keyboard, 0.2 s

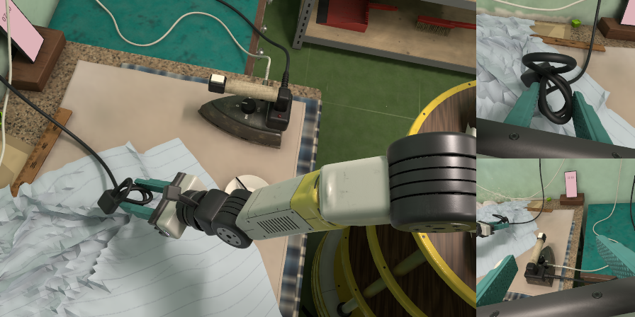R 328 630 783, -83 54 -16, -18 2 98, 110. L -118 949 389, -73 57 37, 44 0 90, 44. Camera 1052, 8 89 45, 100 -9 0

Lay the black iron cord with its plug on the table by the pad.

L> a9 w45 x7
